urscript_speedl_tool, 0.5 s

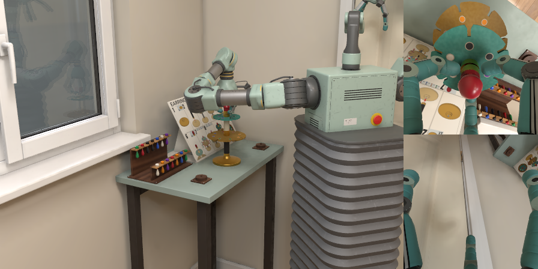R 647 114 1975, -10 91 41, -84 -30 46, 142, tips 0 -82 147, 71 41 147, -71 41 147. L 101 501 2060, 0 100 0, 45 0 -89, 32, tips 0 24 133, 21 -12 133, -21 -12 132. Base. Camera 729, 0 28 96, 100 2 0

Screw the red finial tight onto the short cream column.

speedl(in_tool([0.000, 0.000, 0.000, 0.00, 0.00, 0.00]), a=5) # right
rq_move(0) # right
set_thumb([0.000, 0.000, 0.000]) # right
set_index([0.000, 0.000, 0.000]) # right
set_middle([0.000, 0.000, 0.000]) # right
speedl(in_tool([-0.002, 0.000, 0.000, 0.00, 0.00, 0.20]), a=5) # left
rq_move(240) # left
set_thumb([0.000, -0.010, -0.004]) # left
set_index([-0.012, 0.009, -0.003]) # left
set_middle([0.016, 0.009, -0.004]) # left
set_base([0.000, 0.000, 0.000])
